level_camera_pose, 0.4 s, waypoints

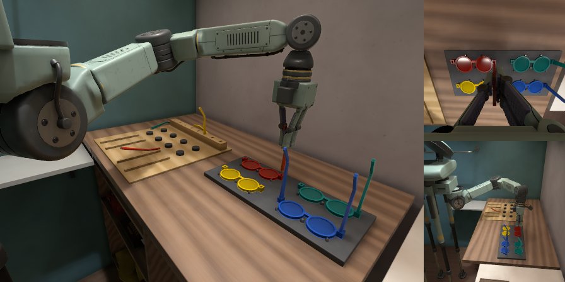R 195 203 524, 0 100 0, 65 0 -76, 4. Base. Camera 1135, 1 37 93, 100 -3 0
R549551381500600500565500424004 B500500500

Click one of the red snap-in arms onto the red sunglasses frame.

R549555381500600500565500424000
